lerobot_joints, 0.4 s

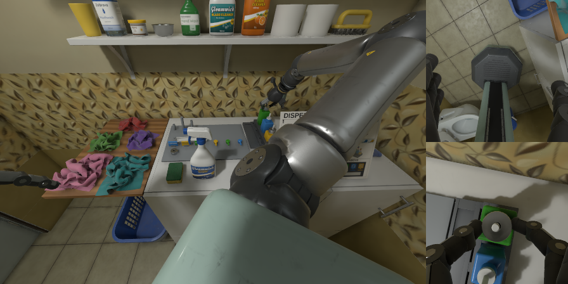R joints 39 133 -79 86 -27 24 -155, 188 -873 1006, 36 -35 -86, -68 -73 2, 30, tips 0 -25 145, 23 94 137, 0 23 146, -23 94 137. L joints 142 10 -117 96 -69 50 -98, 484 29 1132, 0 0 -100, 0 -100 0, 126, tips 0 76 145, 23 -74 147, 0 -74 147, -23 -74 147. Torso joints 676. Base. Head -61 42. Camera 93 -76 1409, 36 -64 -68, -87 -49 0
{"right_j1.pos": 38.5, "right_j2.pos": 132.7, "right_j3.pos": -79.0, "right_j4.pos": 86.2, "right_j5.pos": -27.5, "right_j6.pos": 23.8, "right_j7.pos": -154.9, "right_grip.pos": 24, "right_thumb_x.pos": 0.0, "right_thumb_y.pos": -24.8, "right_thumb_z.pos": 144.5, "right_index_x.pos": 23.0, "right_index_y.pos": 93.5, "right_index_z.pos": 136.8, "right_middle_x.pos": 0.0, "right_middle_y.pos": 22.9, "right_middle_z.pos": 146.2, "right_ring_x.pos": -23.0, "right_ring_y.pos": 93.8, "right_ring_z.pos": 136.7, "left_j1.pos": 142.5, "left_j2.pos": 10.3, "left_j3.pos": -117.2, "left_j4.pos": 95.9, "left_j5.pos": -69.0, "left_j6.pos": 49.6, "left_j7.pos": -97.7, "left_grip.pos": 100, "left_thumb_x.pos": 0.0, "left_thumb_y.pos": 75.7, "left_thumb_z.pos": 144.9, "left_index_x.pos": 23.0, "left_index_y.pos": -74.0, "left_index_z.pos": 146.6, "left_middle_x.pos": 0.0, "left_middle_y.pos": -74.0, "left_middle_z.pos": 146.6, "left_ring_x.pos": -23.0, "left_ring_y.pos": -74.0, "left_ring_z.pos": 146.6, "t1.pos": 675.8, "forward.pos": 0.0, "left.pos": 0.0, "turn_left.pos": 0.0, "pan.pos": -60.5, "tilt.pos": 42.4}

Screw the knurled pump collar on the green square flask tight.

{"right_j1.pos": 35.2, "right_j2.pos": 130.0, "right_j3.pos": -69.0, "right_j4.pos": 90.6, "right_j5.pos": -44.2, "right_j6.pos": 6.9, "right_j7.pos": -125.3, "right_grip.pos": 12, "right_thumb_x.pos": 0.0, "right_thumb_y.pos": -17.1, "right_thumb_z.pos": 142.2, "right_index_x.pos": 23.0, "right_index_y.pos": 81.9, "right_index_z.pos": 143.4, "right_middle_x.pos": 0.0, "right_middle_y.pos": 11.5, "right_middle_z.pos": 142.6, "right_ring_x.pos": -23.0, "right_ring_y.pos": 85.2, "right_ring_z.pos": 142.3, "left_j1.pos": 142.4, "left_j2.pos": 10.2, "left_j3.pos": -117.2, "left_j4.pos": 95.8, "left_j5.pos": -69.0, "left_j6.pos": 49.5, "left_j7.pos": -97.7, "left_grip.pos": 100, "left_thumb_x.pos": 0.0, "left_thumb_y.pos": 75.7, "left_thumb_z.pos": 144.9, "left_index_x.pos": 23.0, "left_index_y.pos": -74.0, "left_index_z.pos": 146.6, "left_middle_x.pos": 0.0, "left_middle_y.pos": -74.0, "left_middle_z.pos": 146.6, "left_ring_x.pos": -23.0, "left_ring_y.pos": -74.0, "left_ring_z.pos": 146.6, "t1.pos": 676.3, "forward.pos": 0.0, "left.pos": 0.1, "turn_left.pos": 0.0, "pan.pos": -60.5, "tilt.pos": 42.4}
